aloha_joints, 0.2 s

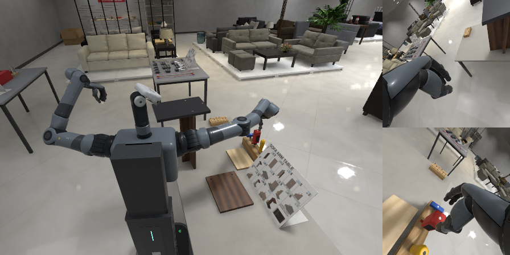R joints 41 88 -44 41 124 -64 -53, 499 -736 984, 1 -1 -100, 99 16 1, 64, tips 17 6 124, 27 87 125, 6 87 125, -16 87 121. L joints 38 80 11 110 101 -99 4, 492 339 1252, -1 0 -100, -82 58 1, 10, tips 17 -33 124, 25 -60 124, 6 -60 124, -14 -61 121. Torso joints 651. Base. Camera -693 -176 1799, 83 -4 -56, -6 -100 -1
[0.659, 1.388, 0.197, 1.922, 1.768, -1.733, 0.072, 0.11, 0.017, -0.033, 0.124, 0.025, -0.060, 0.124, 0.006, -0.060, 0.124, -0.014, -0.061, 0.121, 0.721, 1.540, -0.767, 0.717, 2.167, -1.112, -0.928, 0.67, 0.017, 0.006, 0.124, 0.027, 0.087, 0.125, 0.006, 0.087, 0.125, -0.016, 0.087, 0.121, 0.651, 0.000, 0.000, 0.000]

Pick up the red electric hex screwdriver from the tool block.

[0.657, 1.388, 0.200, 1.923, 1.769, -1.733, 0.072, 0.11, 0.017, -0.033, 0.124, 0.024, -0.060, 0.124, 0.006, -0.060, 0.124, -0.014, -0.060, 0.121, 0.716, 1.547, -0.768, 0.729, 2.171, -1.107, -0.922, 0.67, 0.017, 0.006, 0.124, 0.028, 0.087, 0.125, 0.006, 0.088, 0.125, -0.016, 0.086, 0.121, 0.651, 0.000, 0.000, 0.000]
